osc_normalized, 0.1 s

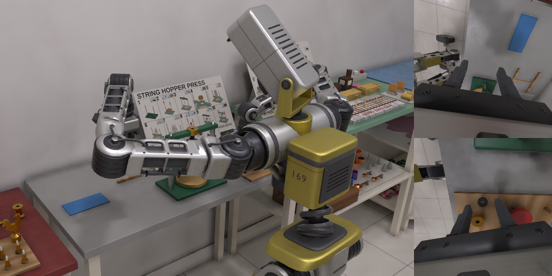R 360 -159 40, 0 0 -100, 98 21 0, 46. L 384 332 231, 0 0 -100, 100 -6 0, 59. Base. Camera -699 970 854, 68 -60 -42, -65 -76 3

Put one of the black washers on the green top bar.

[-0.004, 0.002, -0.014, 0.000, 0.000, 0.000, 0.16, 0.000, 0.000, 0.000, 0.000, 0.000, 0.000, -0.07, 0.000, 0.000, 0.000]
